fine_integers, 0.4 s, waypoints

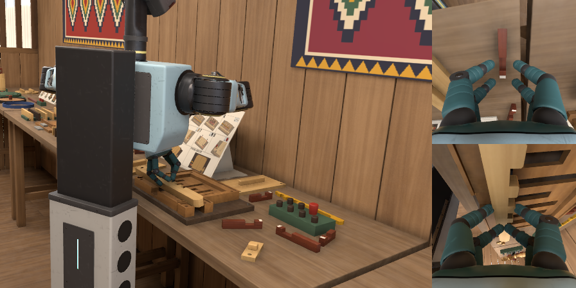R 220 -13 878, -4 -46 -89, 89 -42 18, 30, tips 19 -23 131, 19 23 131, -19 8 127, -19 -7 126. L 499 521 865, 0 0 -100, 55 83 0, 29, tips 19 22 131, 19 -23 131, -19 -23 131, -19 22 131. Base. Camera -945 -774 1313, 87 44 -22, 47 -88 6
21975,-1306,87834,23344,14063,-3871,2971,1872,-2274,13070,1857,2317,13130,-1857,763,12677,-1857,-746,12614,49923,52085,86522,-9054,-30078,1,2881,1856,2224,13120,1857,-2276,13125,-1857,-2275,13126,-1857,2226,13123,0,0,0

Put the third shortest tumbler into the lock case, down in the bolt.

21803,-1246,87428,23680,14495,-4425,1428,1872,-1310,12864,1757,582,12535,-1857,705,12663,-1857,-746,12714,49895,52116,86365,-9050,-30077,-3,2887,1856,2242,13125,1857,-2270,13131,-1857,-2269,13131,-1857,2219,13128,-6,9,1
